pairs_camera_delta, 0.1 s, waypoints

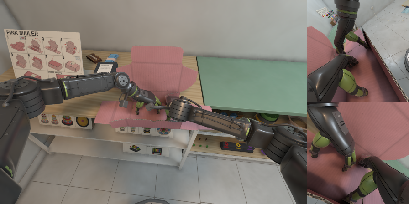R 72 50 689, -5 57 82, 8 -82 57, 96, tips 16 -12 122, 21 106 124, 4 105 125, -12 105 122, -28 104 102. L -26 48 703, 1 66 75, -100 7 -4, 85, tips 15 3 124, 21 -96 125, 4 -98 125, -12 -96 122, -28 -97 106. Base. Head 7 48. Camera 572, 0 -67 -74

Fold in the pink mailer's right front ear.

R: position x=-4 y=+0 z=+0 rotation rx=-1.0 ry=+1.1 rz=-0.2 thumb thumb_x=+3 thumb_y=-4 thumb_z=-2 index index_x=+1 index_y=+2 index_z=-1 middle middle_x=+0 middle_y=+1 middle_z=+0 ring ring_x=+0 ring_y=+1 ring_z=+0 little little_x=+0 little_y=+1 little_z=+0 | L: position x=-3 y=+16 z=+10 rotation rx=-0.9 ry=+0.2 rz=+0.9 grip=-15 thumb thumb_x=-1 thumb_y=-12 thumb_z=+1 index index_x=+0 index_y=+1 index_z=+0 middle middle_x=+1 middle_y=+4 middle_z=+2 ring ring_x=+0 ring_y=+0 ring_z=+0 | base forward=+0 left=+0 turn_left=+0.0
